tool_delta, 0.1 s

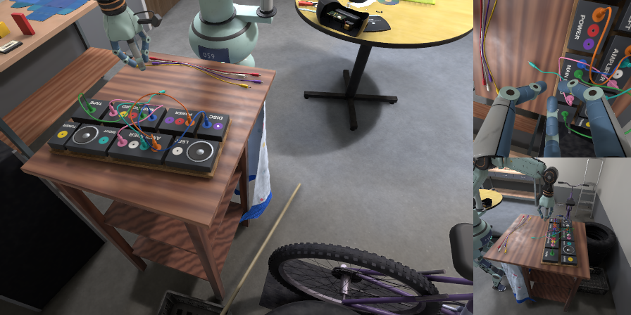R -292 424 703, 5 99 10, -53 11 -84, 21, tips 0 -18 147, 16 10 147, -16 9 147. Base. Camera 1478, -4 77 63, 100 5 0

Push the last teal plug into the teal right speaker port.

R477474540512500495499i500500500m500500500 B500500500
